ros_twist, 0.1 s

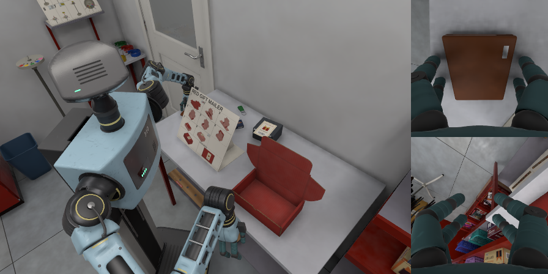R 411 -136 166, 22 -18 -96, 14 98 -15, 40, tips 18 -28 131, 19 28 131, -19 28 131, -19 -28 131. L 47 720 16, 0 -1 -100, 92 -40 0, 110, tips 19 63 131, 19 -63 131, -19 -63 131, -19 63 131. Base. Camera 446 -462 991, -19 69 -70, 98 19 -8

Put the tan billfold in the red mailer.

right_twist: {linear: {x: 0.000, y: 0.000, z: 0.000}, angular: {x: 0.00, y: 0.00, z: 0.00}}
right_gripper: {position: 0.040}
right_thumb: {thumb_x: 0.000, thumb_y: 0.000, thumb_z: 0.000}
right_index: {index_x: 0.000, index_y: 0.000, index_z: 0.000}
right_middle: {middle_x: 0.000, middle_y: 0.000, middle_z: 0.000}
right_ring: {ring_x: 0.000, ring_y: 0.000, ring_z: 0.000}
left_twist: {linear: {x: -0.002, y: -0.004, z: 0.000}, angular: {x: 0.00, y: 0.00, z: 0.00}}
left_gripper: {position: 0.110}
left_thumb: {thumb_x: 0.000, thumb_y: 0.000, thumb_z: 0.000}
left_index: {index_x: 0.000, index_y: 0.000, index_z: 0.000}
left_middle: {middle_x: 0.000, middle_y: 0.000, middle_z: 0.000}
left_ring: {ring_x: 0.000, ring_y: 0.000, ring_z: 0.000}
cmd_vel: {linear: {x: 0.000, y: 0.000}, angular: {z: 0.00}}
